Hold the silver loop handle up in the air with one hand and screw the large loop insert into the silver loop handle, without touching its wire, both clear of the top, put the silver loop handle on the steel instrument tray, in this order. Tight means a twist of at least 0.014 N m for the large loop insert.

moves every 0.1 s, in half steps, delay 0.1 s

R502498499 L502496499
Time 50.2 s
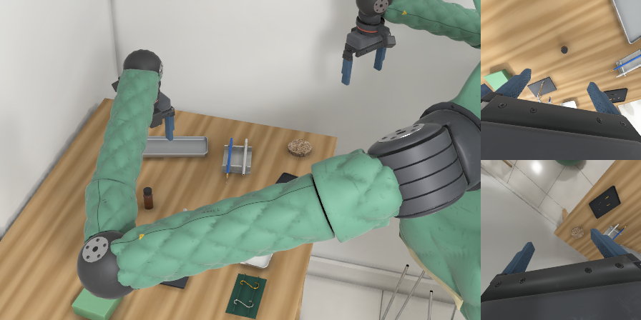C540 R589742632500600500421500438110e706728650 L455761577500600500579500562110e453730452

R502498499
R494502500500502500500
R478512504498506501500 L499498498
R462522506497512503500
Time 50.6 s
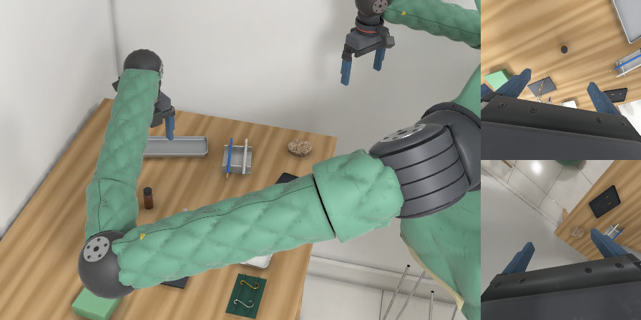C540 R588743632500600500421500439110e706728650 L455761577500600500579500562110e453730452

R448532508497516503500
R434542510497520503500e438526500
R424552508496522501500e430526500
R415560507496526501500e420532497
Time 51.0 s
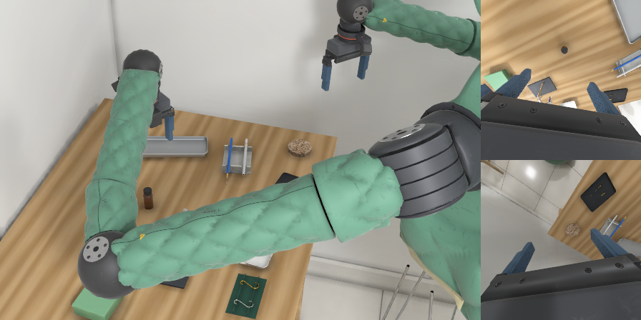C540 R576751634499600497414497449110e697733650 L454762577500600500579500562110e453730452

R405568503498528501500e411536493
R401572500498530501500e408538490
R398576497498530501500e403536487
R398580492500530500500e402536483
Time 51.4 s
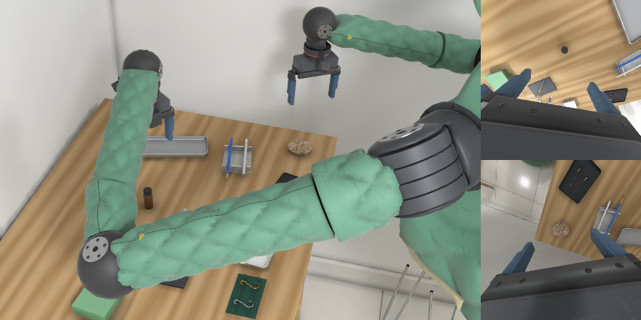C540 R555766635499600494405497468110e681740649 L454762577500600500579500562110e453729452

R399582488502530499500e401532479
R404582483502528499500e404530474
R412576480504526499500e408526473
R418574479504524499500e412524472
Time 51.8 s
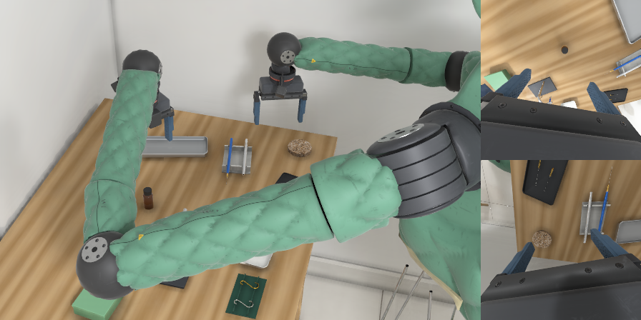C540 R534783632499600495401499488110e662746645 L454762577500600500579500562110e453729452

R426566479506522500500e418520473
R438556479506518500500e429518474
R449546481504516501500e437514476
R462534483502512501500e449510481
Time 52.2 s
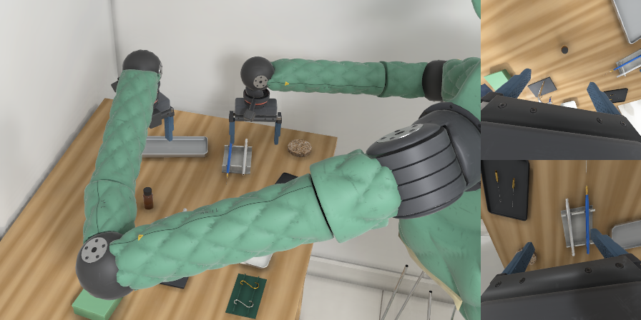C540 R519797628500600498400500503110e647750640 L454762577500600500579500562110e453729452

R474524488502508501500
R488512495502504499500
R497502497
hold
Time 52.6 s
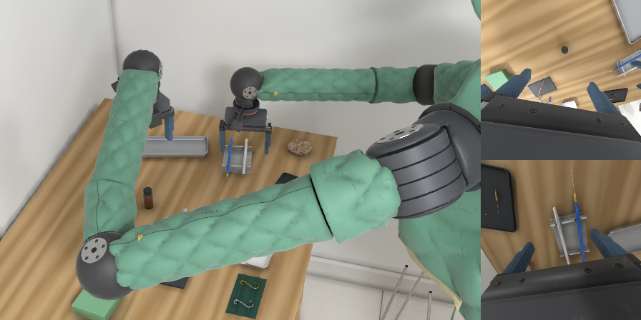C540 R514802626501600500400501508110e641752638 L454761577500600500579500562110e453730452

R502498499501500502500
hold
R502496499500500500480 L507498502502500499460
L523500508508504500460
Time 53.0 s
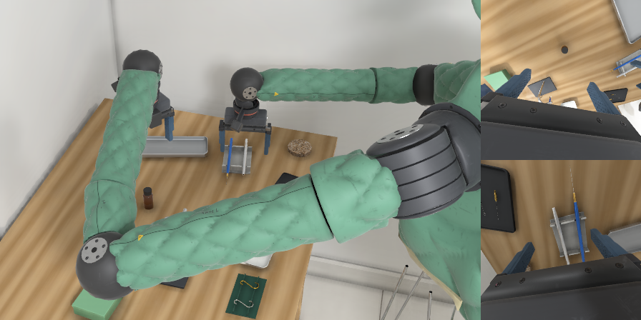C540 R514802626500600500400500508110e640752637 L454761577500600500579500562110e453730452

R502496499500500500469 L545504515512510499460
L571510501508516500460
R504498499500500500487 L589512484502522501460
L606518469498526501466
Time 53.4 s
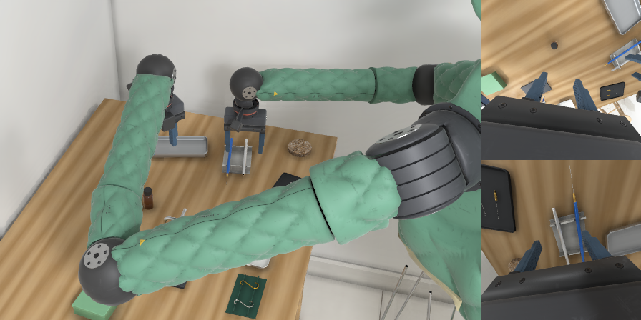C540 R514802626500600500400500508070e640752637 L465764578501600506584496555042e454732451

R504496499500500500489 L615522467498528501500
R502496499 L620524469498530501500
R502498499501500502489 L623528473498532501500
R502498499 L619532482499532498500
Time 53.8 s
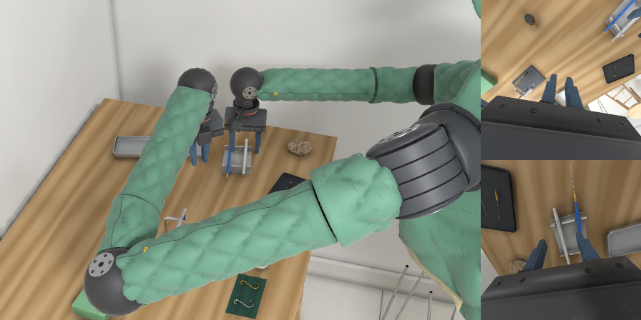C540 R514801626500600500400500508047e640752638 L488769571501600504593498536018e456736449

R502498501500500500489 L618536491499532498500
L613542503498534501500
R502498499500500500489 L611548513499536502500e522538558
L604554524498536501500
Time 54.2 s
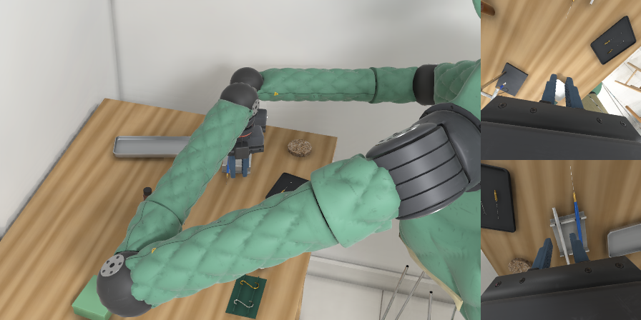C540 R514802626500600500400500508025e640752637 L512777570502600503599498513018e460744454

L598558533498536501500
R504504499 L588564542497538503500
R504514501 L580564551497538503500
R504526501 L572566559499536502500
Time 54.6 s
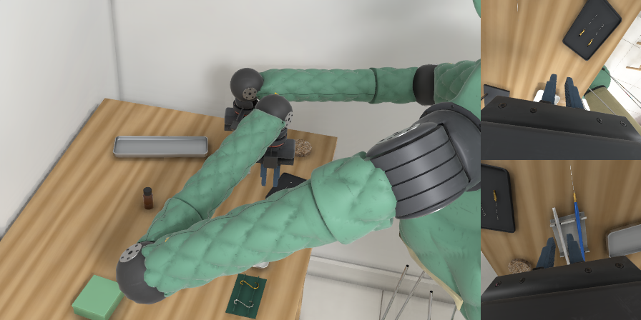C540 R514803626500600500400500508024e640752637 L531790578501600501599499486018e466752468

R504534501 L567566563499534502500
R504536499501498502500 L560560560500530500500
R502530501 L549546551500524500500
R502520499 L534532534502516499500
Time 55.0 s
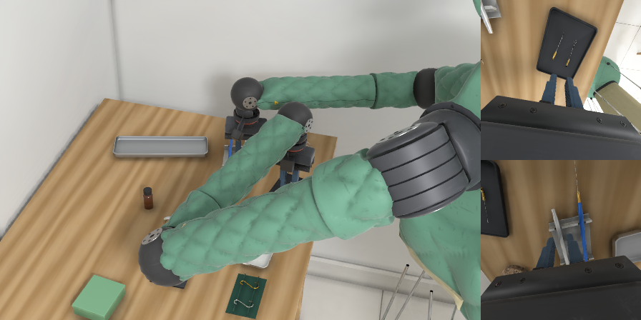C540 R515809626500600500400500508024e641754636 L543803589500600500594500466018e474758485

R501512498 L522518521502510499500
R501504498 L510508508
L505500503
hold
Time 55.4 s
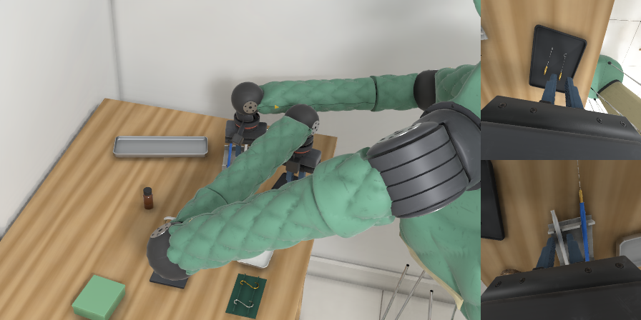C540 R515813627499600500400499507024e641755635 L548808595500600500591500458018e477760490

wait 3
R501494498 L501496498
hold
L503496497
hold
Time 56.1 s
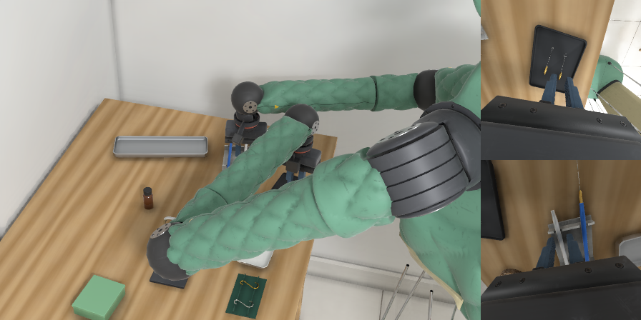C540 R515813627499600500400499507024e641755636 L548808595500600500591500458018e477760490

hold
hold
R504496499500500500476
hold
hold
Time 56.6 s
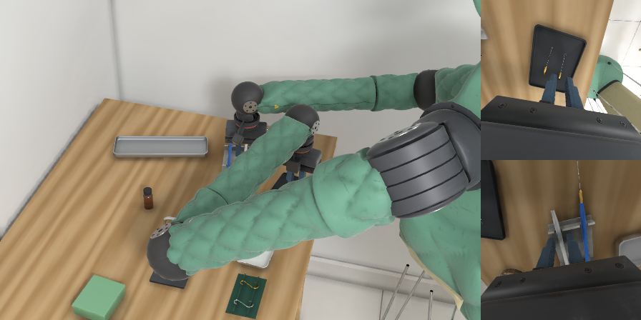C540 R515812627500600500400500507014e641755636 L548808595500600500591500458018e477760490

hold
hold
R499498498
R499486498
R501466498
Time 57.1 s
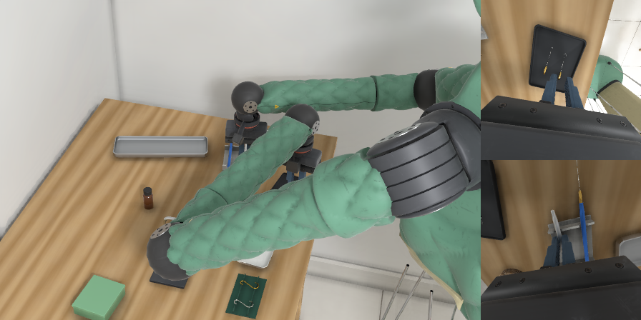C540 R515812626500600500400500507007e641755636 L548808595500600500591500458018e477760490

R501440498498502501500e491488506
R498416494495504504500e489486507
R490400486483508507500e491488505
R481392476466516513500e492498500
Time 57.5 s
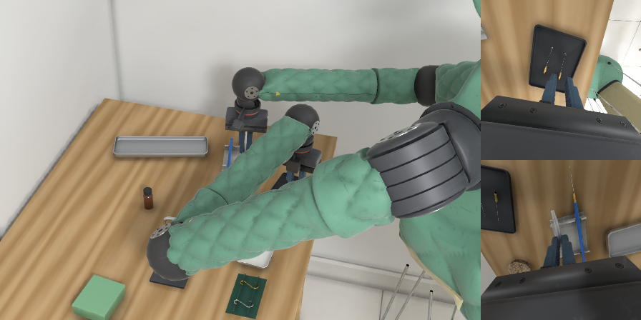C540 R514799626498600497400498509007e641752637 L548808595500600500591500458018e477760490

R474392466453522519500e495514489
R472400464448524522500e497526480
R469402463446524523500e495530474
R469402463446524523500e492536471
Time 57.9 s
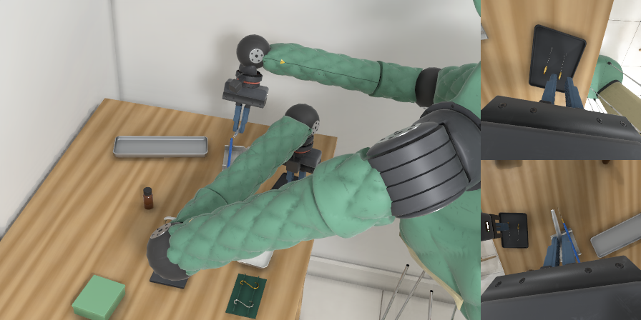C540 R509778619482593467404491526007e642754636 L548808595500600500591500458018e477760490

R469398463444524523500
R468398465444524523500
R468398467444526523500 L499496498
R468398467446526523500
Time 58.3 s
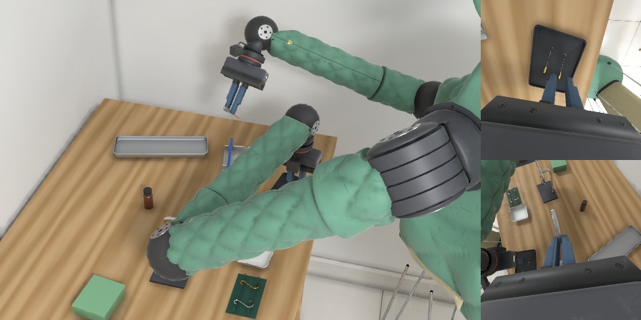C540 R502757612461570440412490546007e641761630 L548808595500600500591500458018e477761490

R469402471448524522500e479550446
R475416476456520520500
R483436482465516516500 L502498499
R489456489478510510500
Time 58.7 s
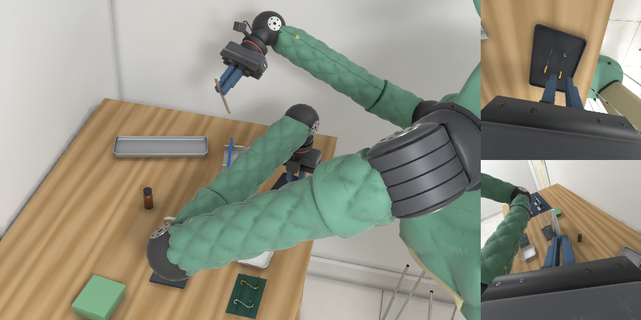C540 R496739607442540429422496562007e639771621 L548807594500600500591500458018e477760490

R494474493487506506500
R497488497
hold
hold
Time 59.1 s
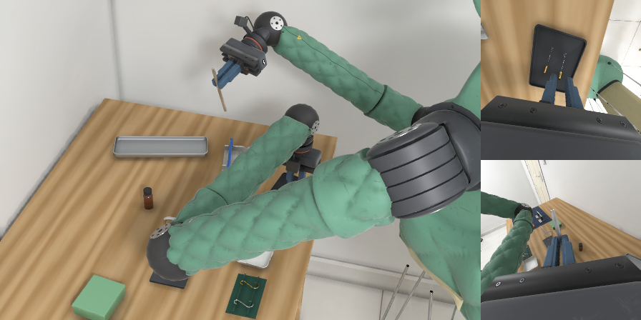C540 R494735606438533428424499565007e638773618 L548808595500600500591500458018e477760490

hold
hold
R503498497
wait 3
L502502499501502502497
L500508500
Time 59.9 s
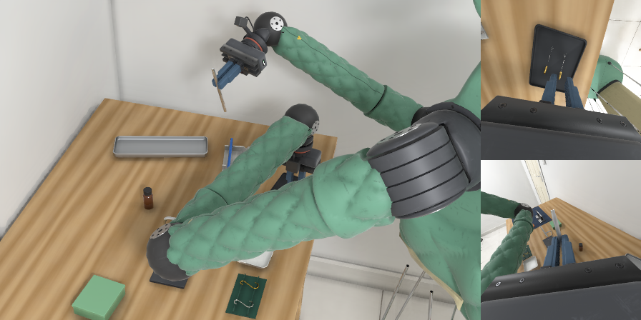C540 R495735606438533428424499565007e638774617 L548808595500600500591500458018e477760490

L500516500
L499520498
L499520498
L499518498500498500500
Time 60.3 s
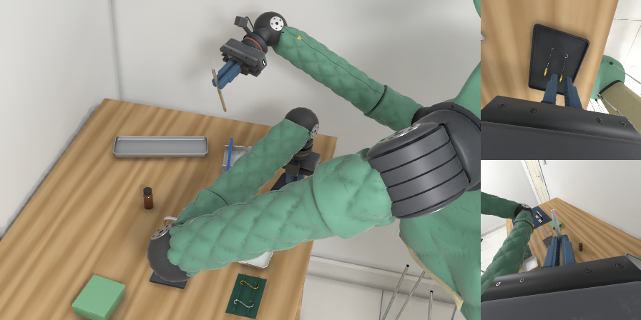C540 R495735606438533428424499565007e638774618 L547811595500600500590500457015e478761490

L502514499
L502508499
hold
hold
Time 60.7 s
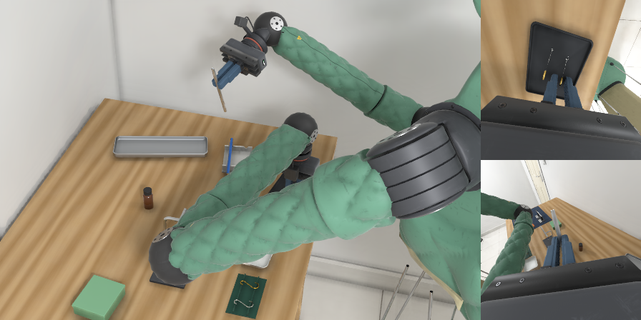C540 R495735606438533428424499565007e638774618 L547814595500600500591500458015e478762489

hold
L502498499
hold
L502500499
L502502499
hold
L501500498
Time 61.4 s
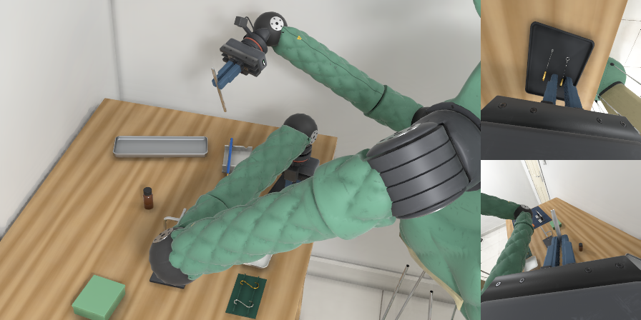C540 R495735606438533428424499565007e638774618 L547815595500600500591500458015e479763489

L501502498
L502498499
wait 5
L501496498
L503496495500500500495
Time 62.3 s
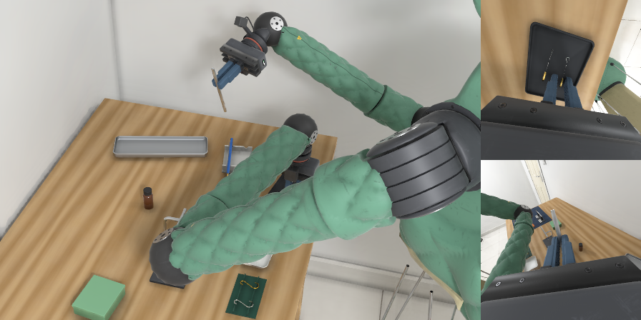C540 R495735606438533428424499565007e638774617 L547815595500600500591500458015e479763489

hold
hold
L502498499500500500497
hold
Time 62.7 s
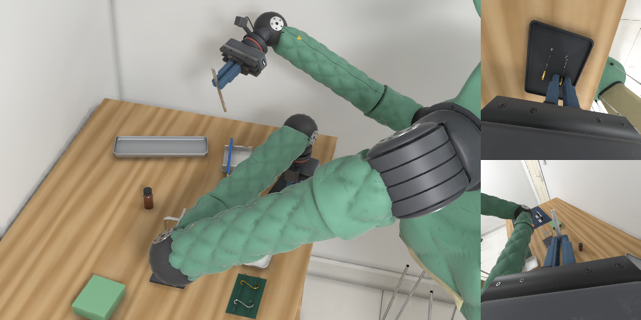C540 R495735606438533428424499565007e638774618 L547815594500600500591500458009e479763489

L502498499500500500497
hold
hold
L502494499
L502476499
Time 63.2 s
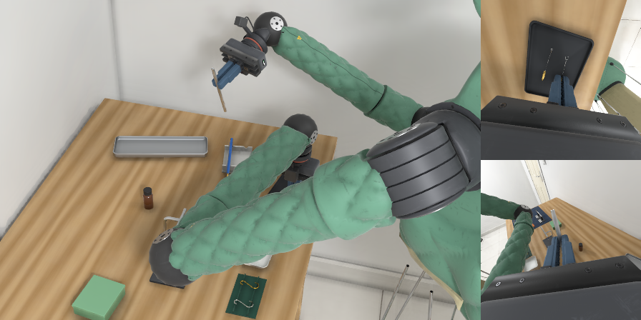C540 R495735606438533428424499565007e638774618 L547815594500600500591500458003e479763489

L500456500501500502505
L496430501504496501500
L490412501511492501500
L474402505525480501500
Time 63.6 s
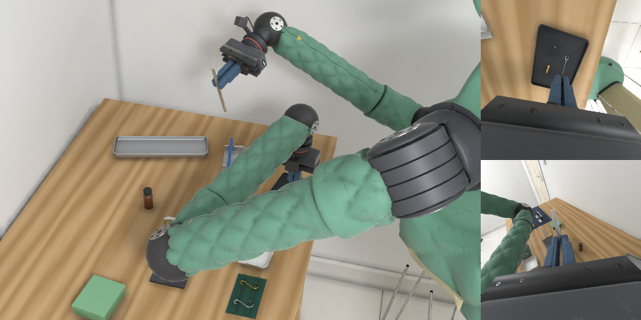C540 R495735606438533428424499565007e638774617 L546804595500600502592501460003e477760490

L461402510538470504500
L449404512545464506500
L449412510547464506500
L447414510549462505500
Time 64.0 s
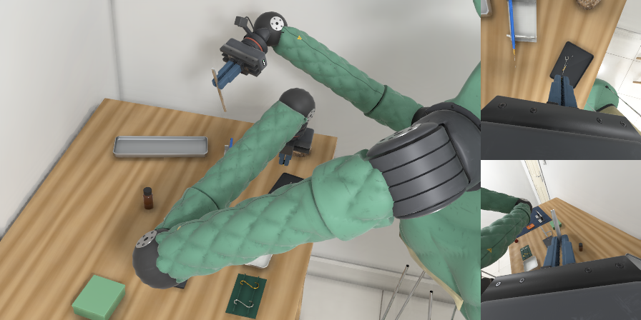C540 R495735606438533428424499565007e638774618 L538785597493596528598512482003e472757482

L445412513549462505500
L445410513549462505500e490496457
L447410510549462505500e494500462
L444408509550460507500e499506467
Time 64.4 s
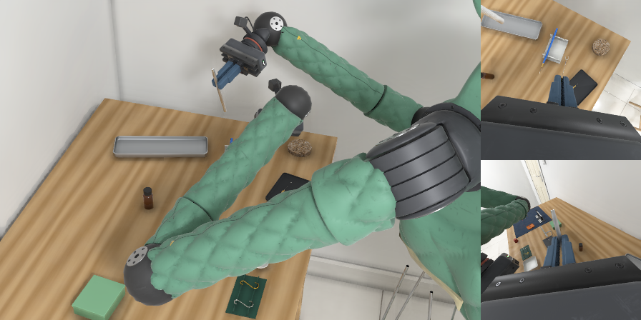C540 R494735606438533428424499565007e638774618 L527769599481583552598516510003e469756471

L444406509550460507500e506510476
L444406507552460507500e509514481
L445408505550462507500e511518489
L445408503550462507500e516520498
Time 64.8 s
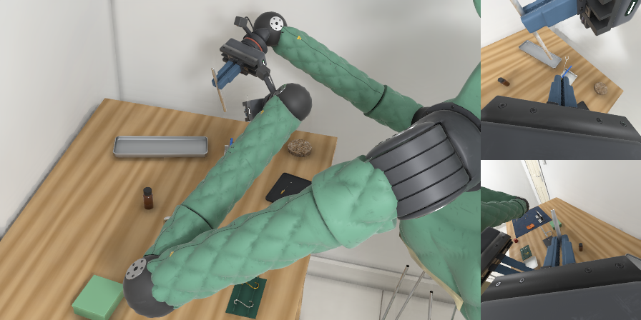C540 R494735606438533428424499565007e638773618 L514748600459557571589509545003e469757465

L445406503549460505500e516520506
L444406501549460505500
L444406501550460507500
L446406498550460507500e521522532
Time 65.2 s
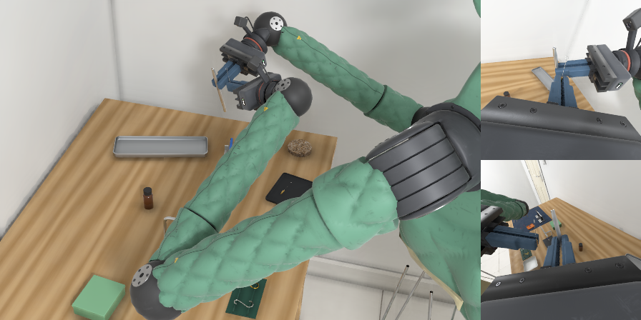C540 R494735606438533428424499565007e638773618 L502729601437530572573492568003e472761465

L448410498548462508500e519516538
L459434501541468505500e520518536
L474466503532474504500e522520529
L489496507519484503500
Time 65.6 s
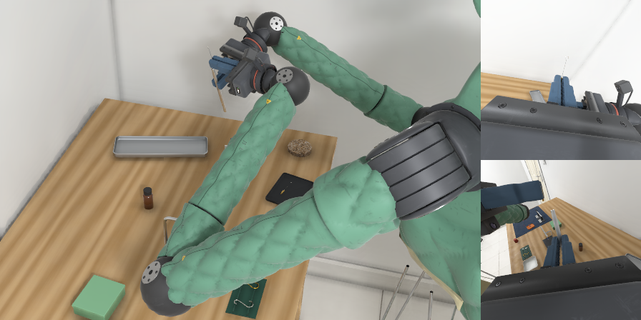C540 R494735606438533428424499565007e638774618 L492714601422509561557473577003e476765471

L502514508
L507514504
hold
hold
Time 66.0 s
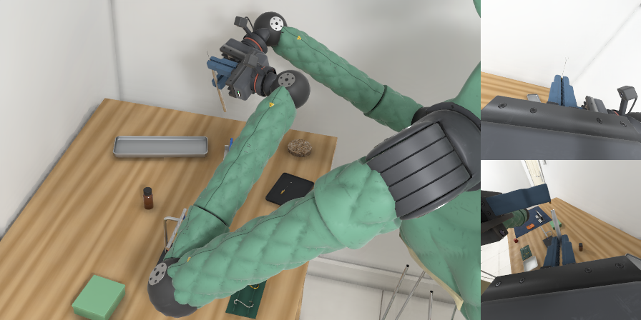C540 R494735606438533428424499565007e638773617 L491716602417503556552467579003e479768473

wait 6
L506496500
hold
hold
hold
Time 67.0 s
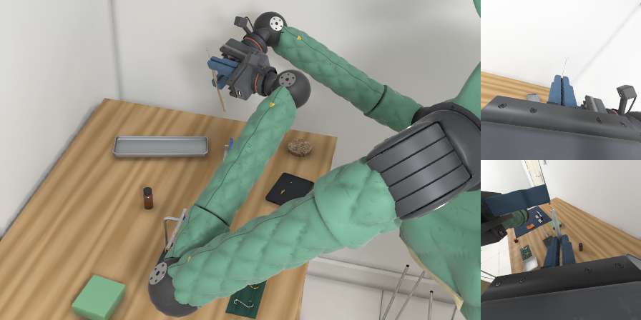C540 R494735606438533428424499565007e638773617 L491716602417503556552467579003e479768473

L504500499
L504504501
L505506503
L505506503
L505504503
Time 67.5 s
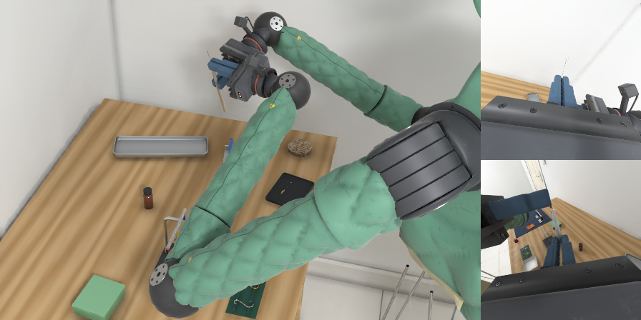C540 R494735606438533428424499565007e638773617 L491717602417503556552467579003e480768473

hold
hold
L504498499
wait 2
L504498501
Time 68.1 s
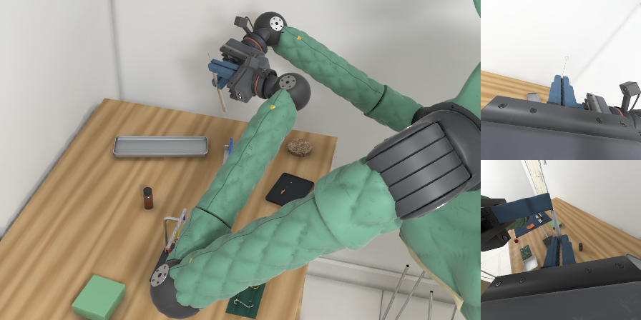C540 R494735606438533428424499565007e638773617 L491718603417503556552467579003e480769473

hold
L504496499
hold
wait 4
L504498501501502502500
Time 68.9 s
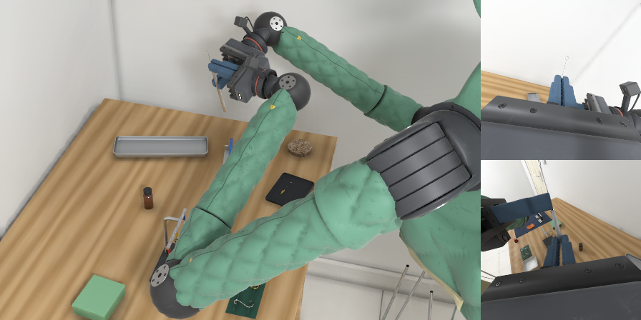C540 R494735606438533428424499565007e638773617 L491718603417503556552467579003e480769473

L504498501503510503500
L504496499505522505500
L504496499506534509500
L502496499509542512500e454456409
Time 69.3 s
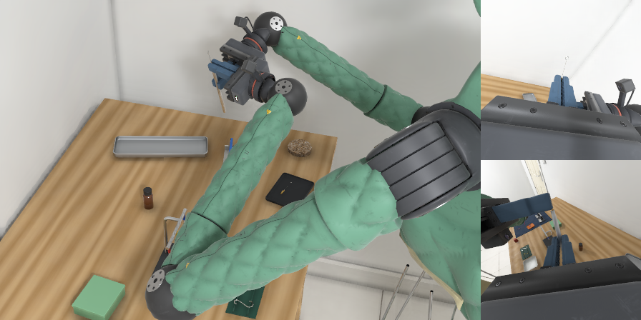C540 R494735606438533428424499565007e638773618 L492718603424500565561467572003e478768468

L502496499510546514500
L504496499510546514500
L504498499509546512500
L504498501509542510500e473454431
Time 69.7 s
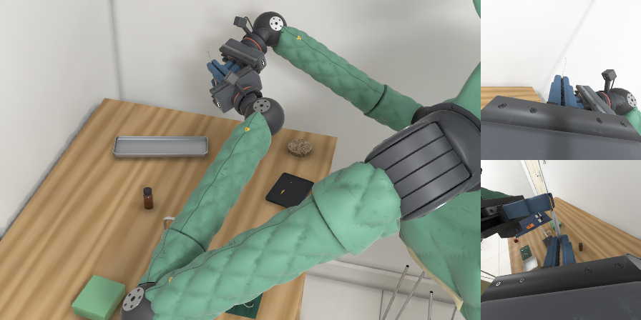C540 R494735606438533429424499565007e638773618 L492718603449488585583469546003e470758449

L504498501506534509500
L504498499505526509500
L504496499504516505500
R504496501
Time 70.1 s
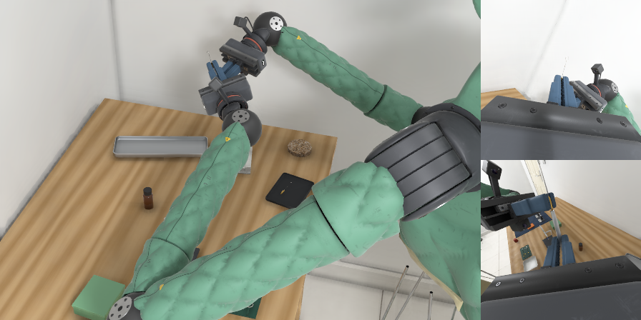C540 R494735606438533429424499565007e638773618 L492718603468482593592473527003e466751437

L504494499
hold
hold
hold
L502498499500498500511
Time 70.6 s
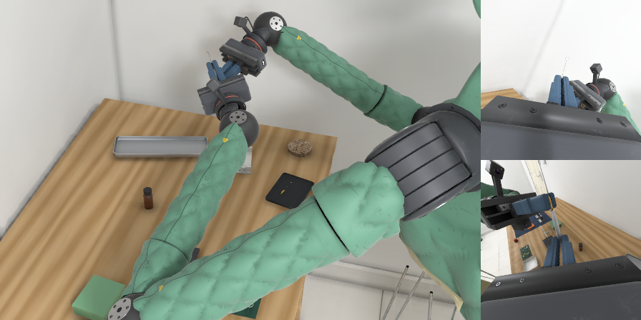C540 R494735606438533428424499565007e638773618 L492718603471482594593473524003e465750435

hold
hold
hold
L504496499498502501500
L504498501487504497500
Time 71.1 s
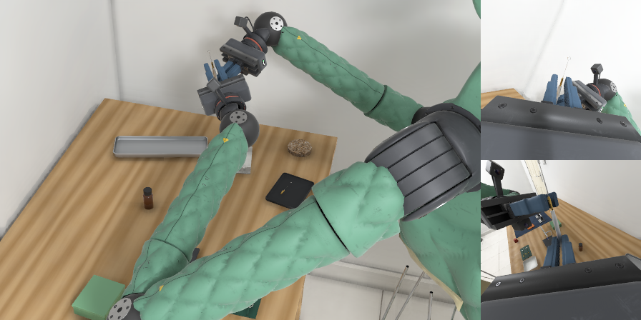C540 R494735606438533428424499565007e638774618 L492718603470482594593473524014e466750435

L504498501474508495500
L504498501462510492500
L502500501458512489500e449402510
L504502501455514487500e462422512
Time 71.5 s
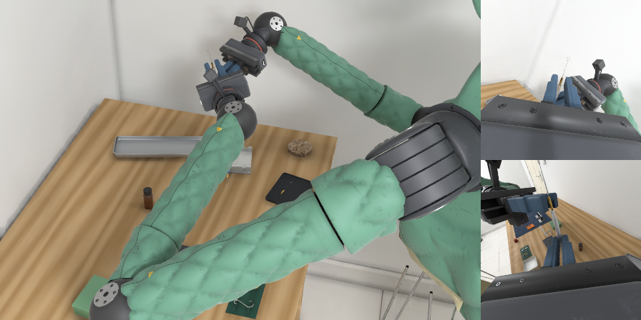C540 R494735606438533428424499565007e638773618 L492718603474498597593474524014e458738436

L506502498453514488500e474444518
L506500498449514489500e474448528
L506502498449516487500
L506502498449516487500
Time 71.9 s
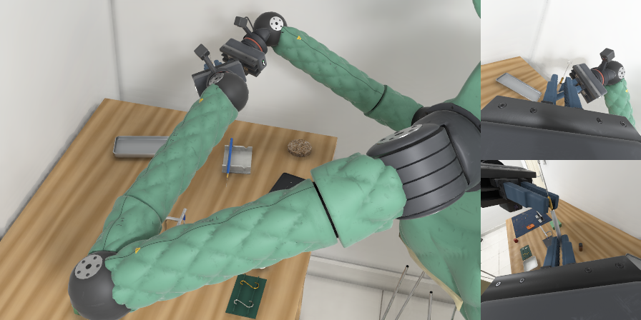C540 R494735606438533428424499565007e638773618 L492719603484531594593474524014e452725438

L505500496444516486500
L507500496444516486500
L507498496444516484500
L507498494446514486500
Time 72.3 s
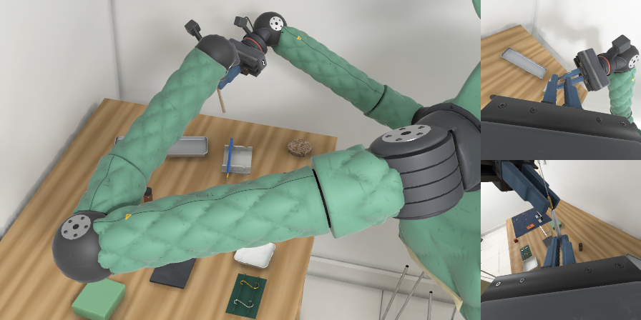C540 R494735606438533428424499565007e638773618 L492720603497561579594474524014e446709447

L507496494453512488500
L505498496464510491500
hold
L503496497494502500500
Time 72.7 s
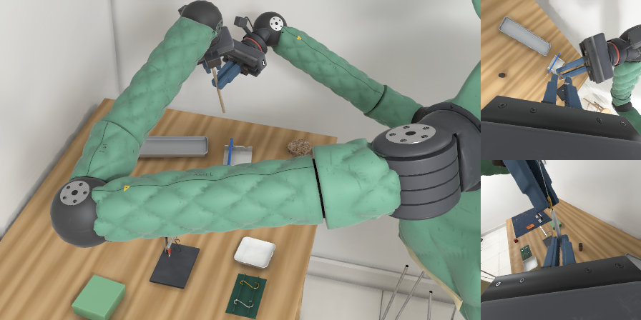C540 R494735606438533428424499565007e638773618 L493720602511585552593473524014e445702459

R503496497 L505496496498500501500
hold
L504498501500500500496
R504498501
